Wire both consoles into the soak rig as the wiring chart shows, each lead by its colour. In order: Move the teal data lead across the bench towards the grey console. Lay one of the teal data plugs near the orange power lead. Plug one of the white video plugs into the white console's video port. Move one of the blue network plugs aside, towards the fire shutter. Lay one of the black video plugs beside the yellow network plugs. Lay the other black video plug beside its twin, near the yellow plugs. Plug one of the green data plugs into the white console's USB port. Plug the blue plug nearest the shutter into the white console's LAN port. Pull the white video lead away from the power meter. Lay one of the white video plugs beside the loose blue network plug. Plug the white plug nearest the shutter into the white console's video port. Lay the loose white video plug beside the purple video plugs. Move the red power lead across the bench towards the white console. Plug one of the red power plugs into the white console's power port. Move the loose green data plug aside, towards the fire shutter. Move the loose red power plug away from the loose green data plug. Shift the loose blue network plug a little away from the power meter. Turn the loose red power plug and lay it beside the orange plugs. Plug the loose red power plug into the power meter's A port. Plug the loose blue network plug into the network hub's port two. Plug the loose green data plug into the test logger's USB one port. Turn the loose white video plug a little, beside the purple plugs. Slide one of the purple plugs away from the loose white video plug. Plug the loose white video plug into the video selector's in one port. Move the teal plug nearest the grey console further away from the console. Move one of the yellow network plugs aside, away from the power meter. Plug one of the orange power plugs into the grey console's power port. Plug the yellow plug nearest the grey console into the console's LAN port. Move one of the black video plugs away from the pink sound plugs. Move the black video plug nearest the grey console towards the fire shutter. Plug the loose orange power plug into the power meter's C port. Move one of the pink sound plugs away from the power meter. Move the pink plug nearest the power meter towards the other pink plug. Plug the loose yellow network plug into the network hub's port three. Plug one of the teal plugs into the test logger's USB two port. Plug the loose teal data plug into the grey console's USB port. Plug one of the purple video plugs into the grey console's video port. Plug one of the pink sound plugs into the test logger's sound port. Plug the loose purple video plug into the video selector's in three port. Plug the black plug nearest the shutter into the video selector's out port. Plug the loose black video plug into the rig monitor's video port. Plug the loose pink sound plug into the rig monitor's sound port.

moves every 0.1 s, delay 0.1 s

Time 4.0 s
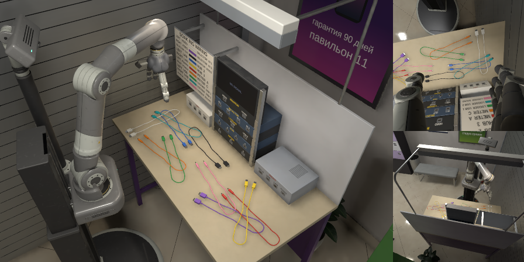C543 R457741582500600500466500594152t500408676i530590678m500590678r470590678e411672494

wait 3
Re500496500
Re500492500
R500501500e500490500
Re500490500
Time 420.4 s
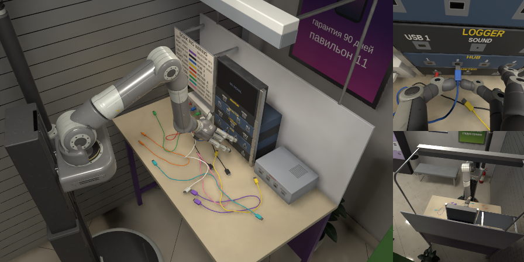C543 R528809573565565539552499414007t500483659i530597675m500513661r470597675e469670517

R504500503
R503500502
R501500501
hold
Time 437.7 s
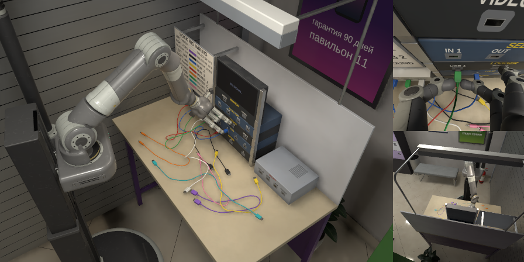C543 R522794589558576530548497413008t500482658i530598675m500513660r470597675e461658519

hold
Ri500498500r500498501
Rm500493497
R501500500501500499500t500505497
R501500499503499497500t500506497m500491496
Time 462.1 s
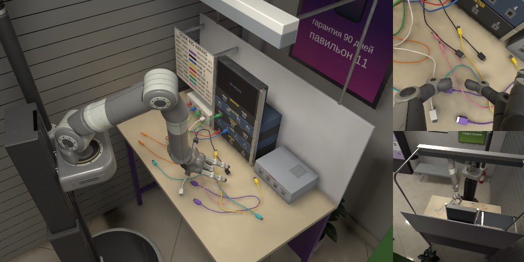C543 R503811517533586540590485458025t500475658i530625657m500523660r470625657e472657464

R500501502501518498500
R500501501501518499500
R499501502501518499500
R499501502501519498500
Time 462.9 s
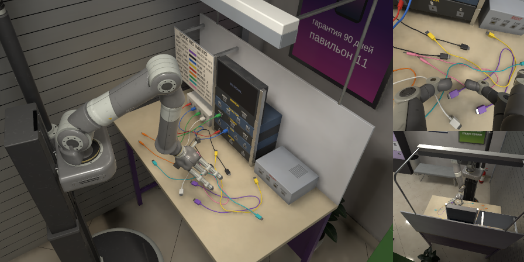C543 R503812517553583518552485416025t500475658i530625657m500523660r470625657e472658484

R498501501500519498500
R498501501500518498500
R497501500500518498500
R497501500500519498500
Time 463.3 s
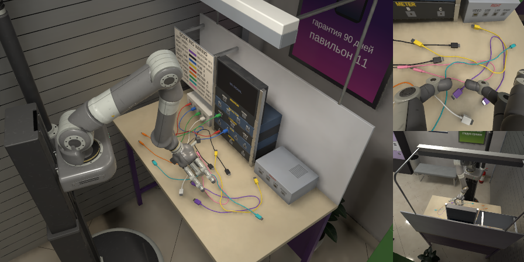C543 R502812517558581503525486404025t500475658i530625657m500523660r470625657e472660493

R497500500500519498500
R496500500499518499500
R496501500499518499500
R496501499499519498500
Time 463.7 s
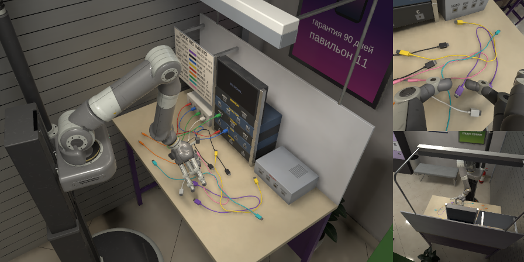C543 R501812516558580486497486401025t500475658i530625657m500523660r470625657e470661503

R495501499499519498500
R495501499499518498500
R495500498499518498500
R495500497499519499500
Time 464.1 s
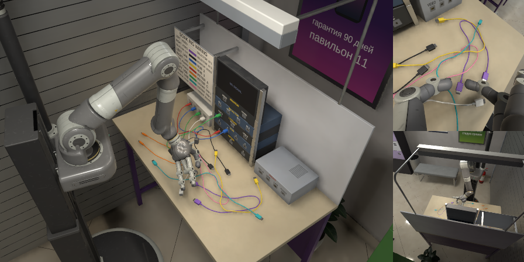C543 R499812515554578470469485406025t500475658i530625657m500523660r470625657e468663512

R494500497499519499500
R494501497499518499500
R494501496499518499500e501507506
R494501495499519498500e502507505
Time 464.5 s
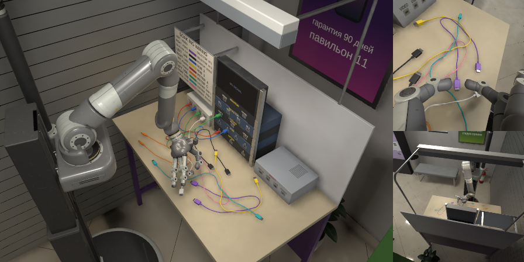C543 R496812514545577455443486419025t500475658i530625657m500523660r470625657e466665517

R493500496499519498500e502507504
R493500496498518499500
R492501495498518500500
R492501494498518500500
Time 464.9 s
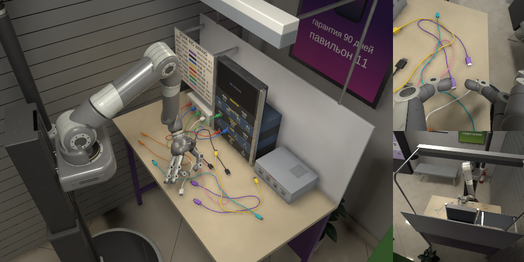C543 R493812512532575442422486439025t500475658i530625657m500523660r470625657e467667518

R493501494498518499500
R493501494498519499500
R493502494498519499500
R494503495498518500500
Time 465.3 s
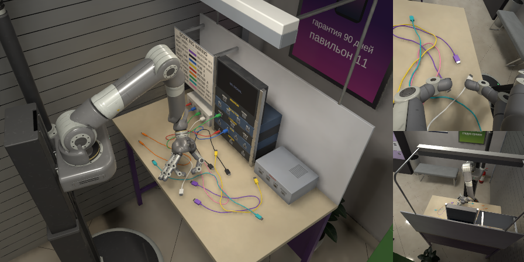C543 R489813509515573433408486464025t500475658i530625657m500523660r470625657e469671519

R494503495498518500500
R494504495498519500500e509511493
R495505495499519500500e510512491
R495506494499518500500e510513492
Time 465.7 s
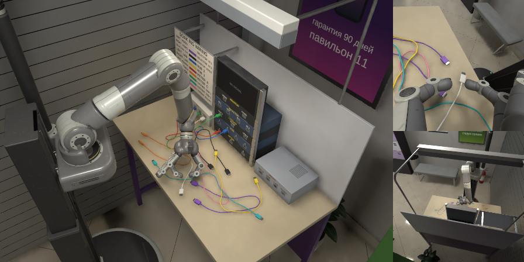C543 R485814507496571430401486492025t500475658i530625657m500523660r470625657e471675518

R493511494498516500500e513518489
R492517494498514500500e515522486
R493522494499508500500e512523491
R496523496500503500500
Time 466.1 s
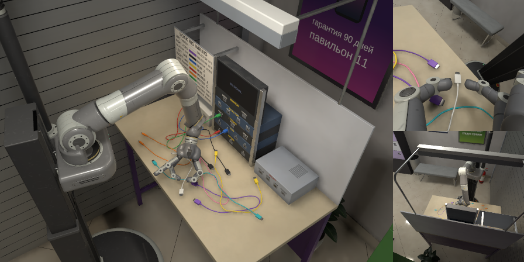C543 R482819504478569431402487518025t500475658i530625657m500523660r470625657e477683513

R497515499
hold
hold
hold
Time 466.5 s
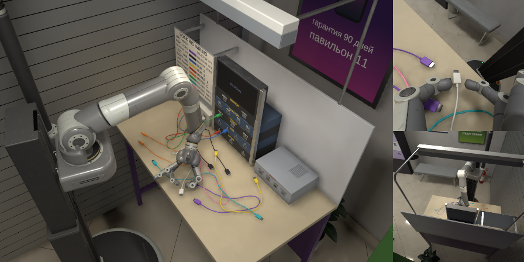C543 R481826503476569432403487520025t500475658i530625657m500523660r470625657e479688513

R500503498
R499508497
R499510498
R500510500501500500500
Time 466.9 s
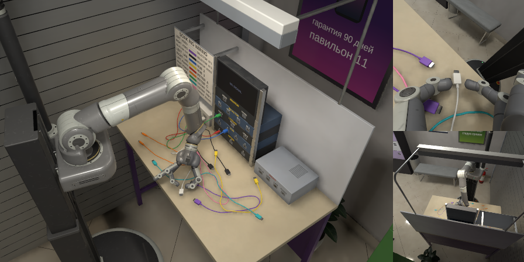C543 R480827502476569432403486520025t500475658i530625657m500523660r470625657e479689513

R500509500
R500506500e504508495
R500503500e504505493
Re501501498
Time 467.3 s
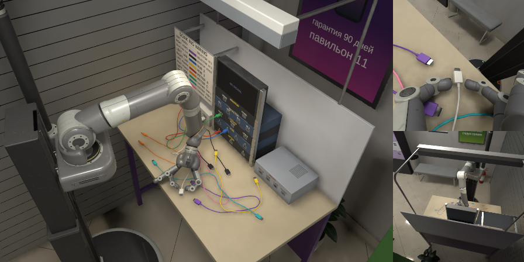C543 R480831503476570432403486520025t500475658i530625657m500523660r470625657e480693512

hold
hold
Rt500505500m500494499
hold
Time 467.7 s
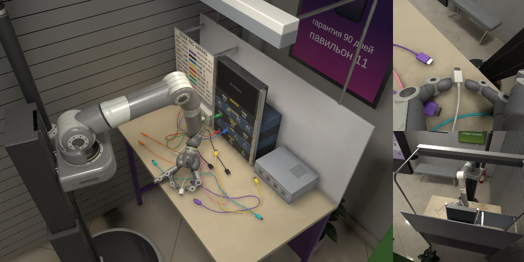C543 R480831503476570433403486520025t500475658i530625657m500523660r470625657e480693512

Rm500495500
Rt500503500m500495500
Rt500503500m500495500
Rt500499499m500499499r500499501
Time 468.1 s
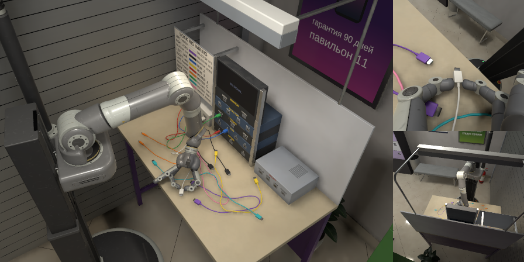C543 R480831502476570433403486520015t500479658i530625657m500517660r470625657e480693512

Rt500501498i500497503m500497497r500495505
Ri500492506m500496497r500493506
Rt500503499i500491508m500495498r500493506
Ri500492506r500492506
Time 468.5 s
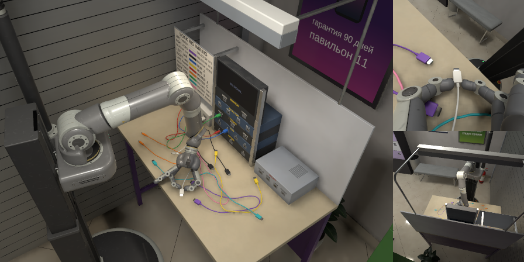C543 R480831502476570433403486520014t500479657i530621660m500516659r470621660e480693512

Ri500492506m500496499r500492506
Ri500492506r500492506
Rt500503499i500492505m500495498r500492506
Rt500505498i500496502m500492496r500492506
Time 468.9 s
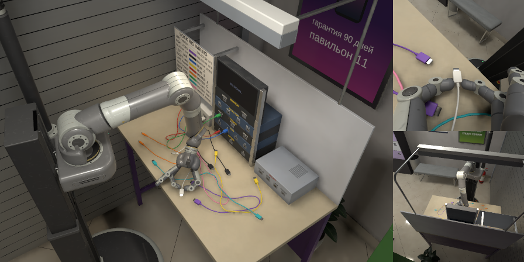C543 R480831503476570433403486520013t500479658i530611668m500516660r470616664e481693511

R500499500t500508497i500498501m500488494
R500497500t500508496i500495503r500492505
R500496499499500499500i500493504m500487493
R500494499499496499500t500508496r500494504
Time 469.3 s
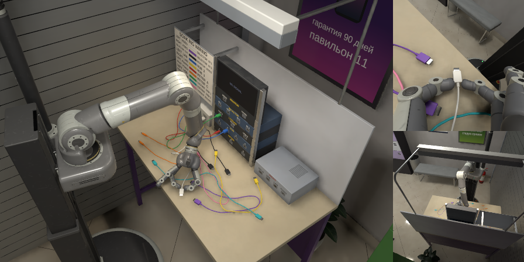C543 R480831503475570433403485520013t500480658i530606671m500516660r470612667e480692511

R499492500500488499500i500496502r500492505
R498491501500483500500i500497501r500492504
R498491501500482500500i500497501r500495502
R498491500500482500500i500497501r500496502e492487509
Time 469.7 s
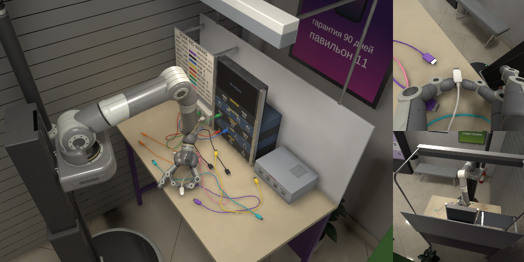C543 R480827503486570430401486505013t500480658i530599675m500516660r470603673e478688514

R498490500500482499500i500497501r500494502e492487508
R498490500499482499500
R498491500499482500500
R498491500500482500500
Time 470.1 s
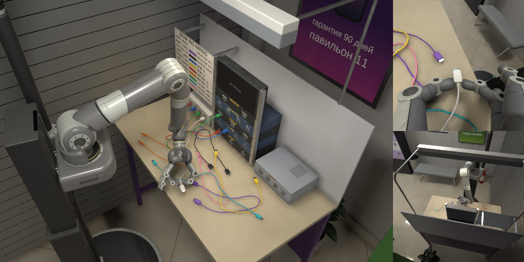C543 R480823503507570429403487478013t500480658i530595676m500516660r470595676e474682518

R499491499500482500500
R499490500498486499500
R499489501494494497500
R499490502490499494500
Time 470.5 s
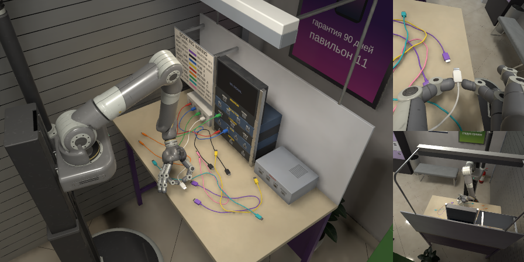C543 R480819502525569432412486454013t500480658i530595676m500516660r470595676e470677523

R500492502487500493500
R500494502485500492500e486524531
R500495502484500492500
R500494502484500491500
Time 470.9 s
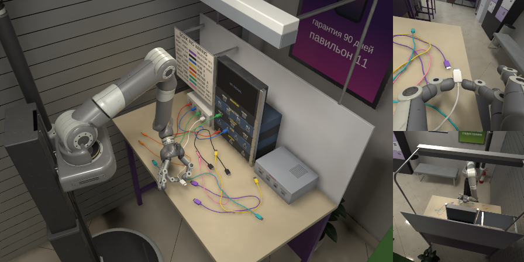C543 R480815503532553421411487455013t500480658i530595676m500516660r470595676e464682534

R501492503484500491500
R502488506485498492500
R504481511486495492500
R507477517491491494500e477502519
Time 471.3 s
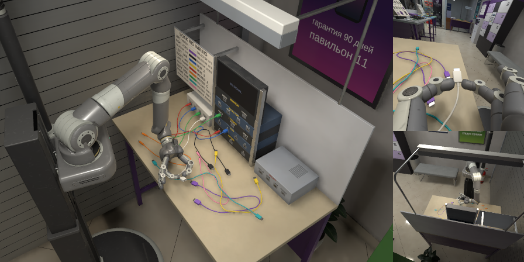C543 R481810505538529412410488457013t500480658i530595676m500516660r470595676e455693548

R510476524496486497500e483488510
R514478529499483498500e484483507
R516483533500482499500e485485506
R517486538500482500500e487488505
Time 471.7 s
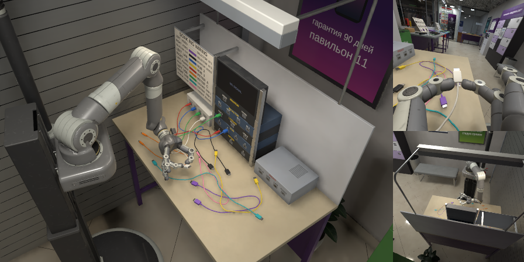C543 R486800515556519419419489442013t500480658i530595676m500516660r470595676e446690553

R517488539500482500500e489490504
R516489537500482499500e492491502
R515490534501482499500
R514490532501481500500
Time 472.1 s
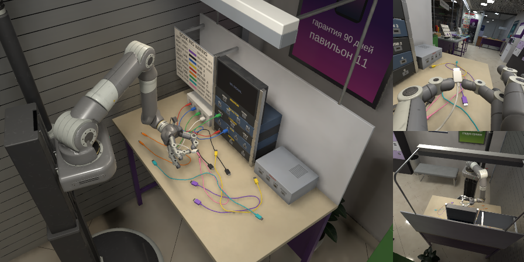C543 R494794532575519437438490422013t500480658i530595676m500516660r470595676e442685555

R512491529500481500500
R510491527500482499500
R508492525501482500500e499490497
R508492524501482500500e503488494
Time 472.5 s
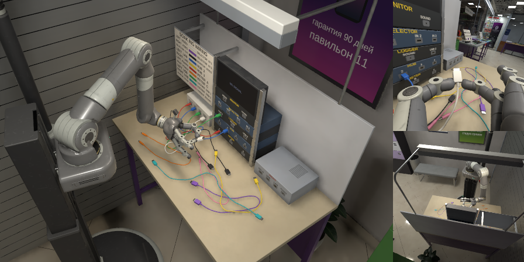C543 R499790546590519460461490408013t500480658i530595676m500516660r470595676e439680555

R508491523501482501500
R506491522501482504500
R505491521501484508500
R505491520500486511500
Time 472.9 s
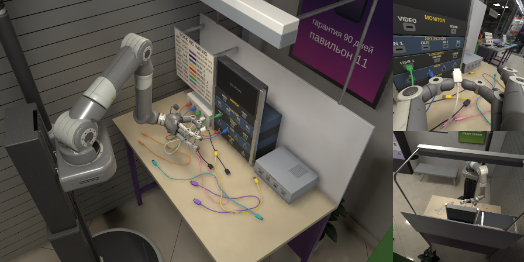C543 R503786558597522486488491401013t500480658i530595676m500516660r470595676e441674551

R506491519500487512500
R505491520500487513500
R504490521499486513500
R504490520498486513500e511471463
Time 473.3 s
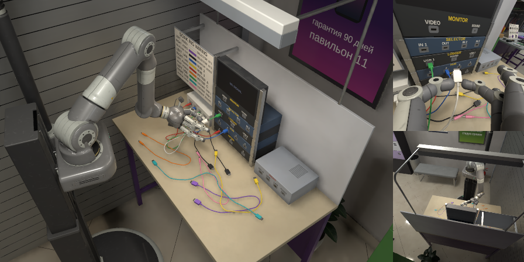C543 R505783567592538505509491401013t500480658i530595676m500516660r470595676e446661539

R506491520497487513500
R508492519497487513500
R509493519497486513500
R512495520496487513500
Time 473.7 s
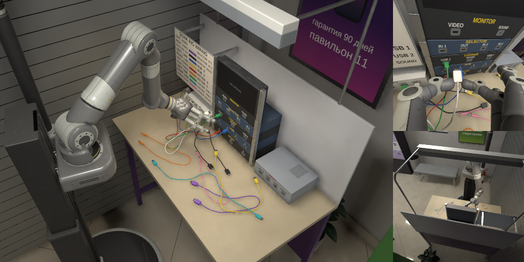C543 R507780577581554520530490405012t500480658i530595676m500516660r470595676e449651525

R517497520495491512500
R520500520496495510500
R520503518498497506500
R515503511
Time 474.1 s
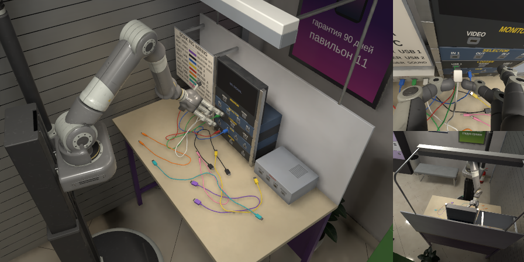C543 R514779586568568526544491411012t500480658i530595676m500516660r470595676e450647519

R507501504
hold
hold
hold
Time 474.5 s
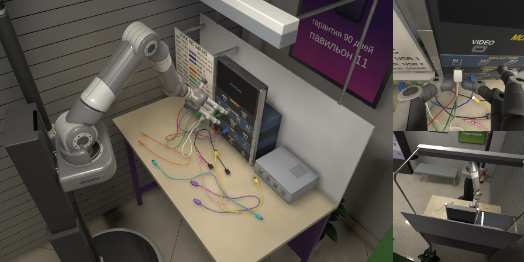C543 R518780589566570527545491411012t500480658i530595676m500516660r470595676e451649520

R502500500500498506500t500509495m500487493r500500501
R504499500500496511500
R505498500500496508500
R504498501
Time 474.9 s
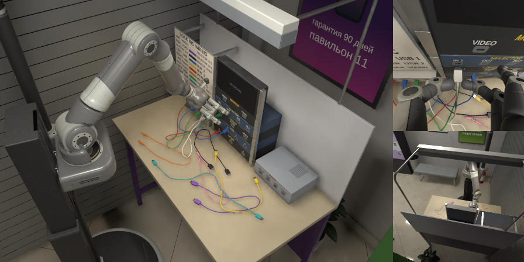C543 R518780589560575529549495413012t500480658i530595676m500516660r470595676e452647518

R503500503
R503500503
R504500502
R503499501
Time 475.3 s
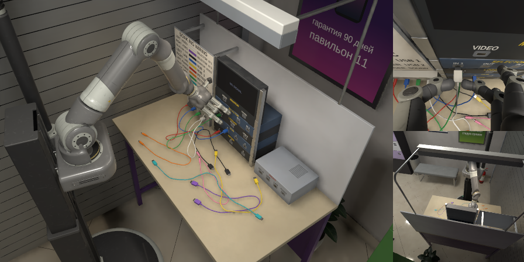C543 R520780590557576530550496414012t500480658i530595676m500516660r470595677e452648518

R501499501
hold
hold
R502501499503500494500t500510494m500484492
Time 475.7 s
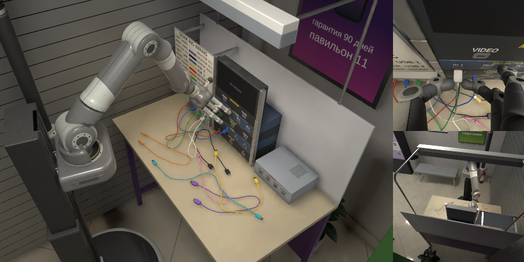C543 R520780590557576530550496414012t500480658i530595676m500516660r470595677e452648518

R502502499507500489500t500512493m500482490
R501502499510500486500
R501501500511500485500m500481489
R501501501511500484500
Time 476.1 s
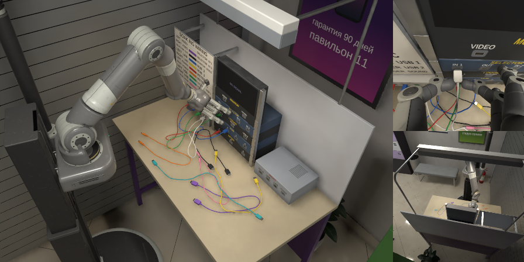C543 R520780590567565536550496413012t500480658i530595676m500516661r470595677e457651515

R501500501510500484500
R502501501510500484500
R502501501510500485500
R503501502507500490500
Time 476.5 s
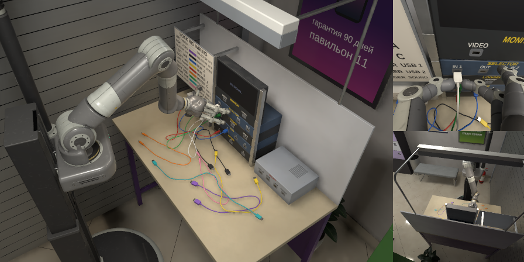C543 R521780590579542544549498413012t500480658i530595676m500516661r470595677e465662517

R505501503
R506500504
R507500504
R509500505
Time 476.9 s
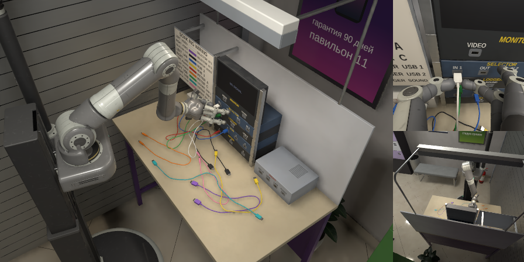C543 R521780591582533546549499413012t500480658i530595676m500516660r470595677e467667518

R510499505
R511499506
R510500506
hold
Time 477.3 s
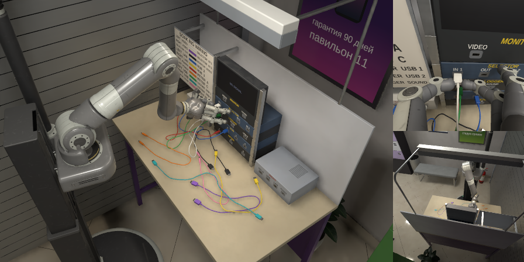C543 R522780592582533546549499413013t500480657i530595676m500516660r470595677e467667518

R508501504
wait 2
R506501503t500506497m500489495
R504500502t500501500m500499500
R501500500t500498500m500501500
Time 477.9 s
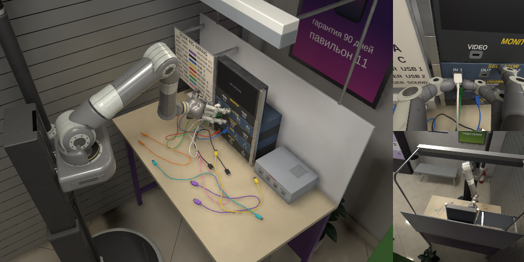C543 R522779592582533546549499413013t500480657i530595676m500516660r470595677e467667518

R498500499t500497500m500503500
R496498497t500497500
R494493495i500509496m500503500r500509496
R492487489i500519490r500517491
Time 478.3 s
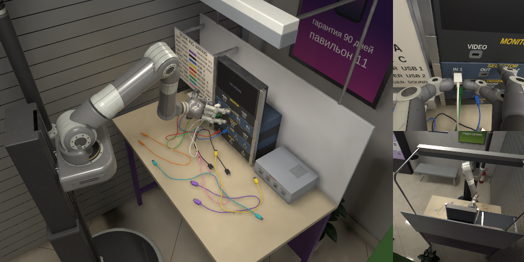C543 R521779591583533546549499413017t500478657i530595676m500518660r470595677e467667518

R491484482499501501500i500520488r500517490
R496486472498506503500t500500501i500516489r500514491
R501492465496512505500i500512491r500511491
R508501462496514507500i500508493r500510492
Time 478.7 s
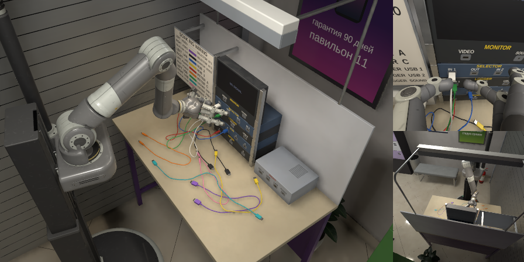C543 R518773583584535542546499411019t500477657i530615665m500520660r470613667e464658514

R513508460496515509500i500505496r500508493
R517513457496515509500i500502498e501494488
R518514456496514508500i500504496e504498488
R519516456497514508500i500503497e505500488
